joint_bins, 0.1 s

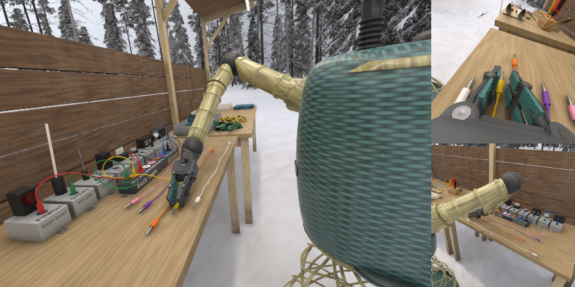R joints 124 34 34 126 48 -21 38, 565 40 31, -5 88 -47, 100 5 0, 21. Torso joints 494. Base. Camera 251 591 368, 28 -92 -26, -96 -26 -9

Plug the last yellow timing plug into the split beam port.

127 129 129 128 128 128 126 0 128 128 128 128
